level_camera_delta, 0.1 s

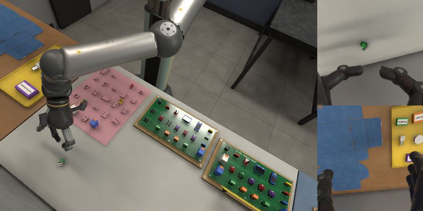R -622 396 743, 0 100 0, 82 0 -57, 126, tips 0 -75 145, 23 74 147, 0 74 147, -23 74 147. L -243 631 224, -7 87 -49, 74 -29 -61, 24, tips 0 24 130, 23 -99 133, 0 -18 131, -23 -103 129. Base. Camera 728, 11 84 54, 99 -13 0

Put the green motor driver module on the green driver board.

R500500500 L497510497496469515498t500499499i500496496m500502499r500500500 B500500500
